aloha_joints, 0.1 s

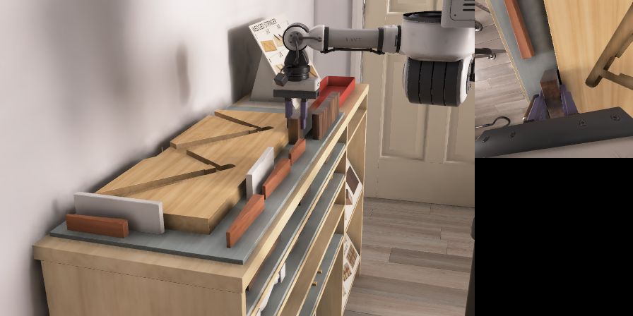R joints 98 91 -88 109 -88 92 -80, 582 -332 56, 0 1 -100, 100 0 0, 25. Torso joints 612. Base. Camera 227 1092 477, 33 -89 -33, -94 -33 -3
[1.719, 1.584, -1.534, 1.894, -1.542, 1.601, -1.400, 0.23, 0.612, 0.000, 0.000, 0.000]

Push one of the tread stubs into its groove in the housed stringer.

[1.721, 1.583, -1.534, 1.899, -1.548, 1.596, -1.401, 0.37, 0.612, 0.000, 0.000, 0.000]
